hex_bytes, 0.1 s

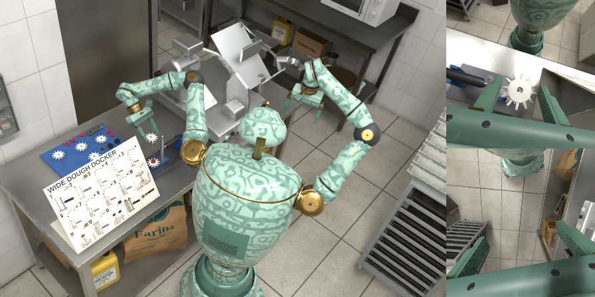R 417 1039 1256, 0 100 0, -91 0 41, 110. L -179 1289 1333, 52 75 -40, -60 -1 -80, 57. Base. Camera 1498, 8 71 70, 99 -11 0

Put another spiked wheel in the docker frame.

80080080080080080000080A7F88037FC80082084B800800800
